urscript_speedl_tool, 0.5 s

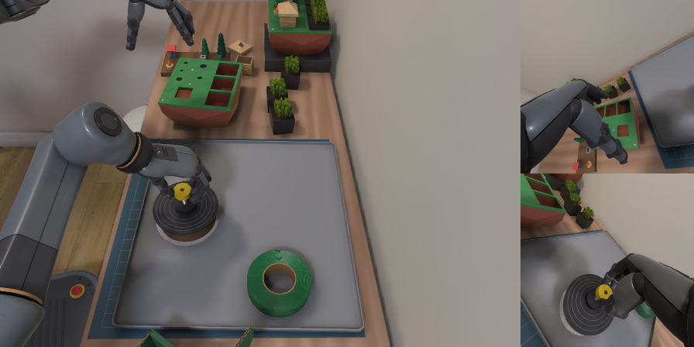R -139 566 445, 0 100 0, 93 0 36, 26, tips 17 26 123, 25 68 125, 6 67 124, -14 62 121. L -199 420 716, 0 100 0, -96 0 -28, 96, tips 17 13 122, 29 -106 123, 6 -107 125, -18 -107 121. Camera 670, 1 76 65, 100 -2 0

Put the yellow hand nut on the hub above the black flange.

speedl(in_tool([0.000, -0.003, 0.014, -0.02, 0.00, 0.00]), a=5) # right
rq_move(226) # right
set_thumb([-0.001, -0.001, 0.002]) # right
set_index([0.000, 0.000, 0.000]) # right
set_middle([0.000, -0.003, -0.001]) # right
set_ring([0.000, 0.000, 0.000]) # right
speedl(in_tool([0.001, 0.000, 0.000, 0.00, 0.00, 0.00]), a=5) # left
rq_move(0) # left
set_thumb([0.000, 0.000, 0.000]) # left
set_index([0.000, 0.000, 0.000]) # left
set_middle([0.000, 0.000, 0.000]) # left
set_ring([0.000, 0.000, 0.000]) # left
